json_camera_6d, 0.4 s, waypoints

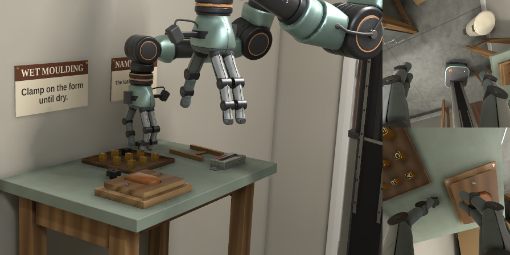R -132 37 1611, -5 98 20, 62 19 -77, 48, tips 0 -34 145, 12 32 146, -12 32 147. L 28 -34 1033, -4 98 20, -51 -20 84, 126, tips 0 75 145, 12 -74 147, -12 -74 147. Base. Camera 469, 5 -98 -20
{"right": {"position": [-0.132, 0.037, 1.611], "rotation": [0.786, -0.084, 0.613, 0.616, 0.187, -0.765], "gripper": 0.048, "thumb": [0.000, -0.034, 0.145], "index": [0.012, 0.032, 0.146], "middle": [-0.012, 0.032, 0.147]}, "left": {"position": [0.028, -0.034, 1.033], "rotation": [-0.859, 0.066, -0.507, -0.510, -0.196, 0.838], "gripper": 0.126, "thumb": [0.000, 0.075, 0.145], "index": [0.012, -0.074, 0.147], "middle": [-0.012, -0.074, 0.147]}, "base": [0.000, 0.000, 0.000]}

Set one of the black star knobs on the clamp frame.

{"right": {"position": [-0.137, 0.011, 1.752], "rotation": [0.954, -0.015, 0.300, 0.297, 0.205, -0.933], "gripper": 0.049, "thumb": [0.000, -0.034, 0.146], "index": [0.012, 0.032, 0.147], "middle": [-0.012, 0.032, 0.147]}, "left": {"position": [0.028, -0.034, 1.034], "rotation": [-0.859, 0.068, -0.507, -0.510, -0.196, 0.838], "gripper": 0.126, "thumb": [0.000, 0.075, 0.145], "index": [0.012, -0.074, 0.147], "middle": [-0.012, -0.074, 0.147]}, "base": [0.000, 0.000, 0.000]}
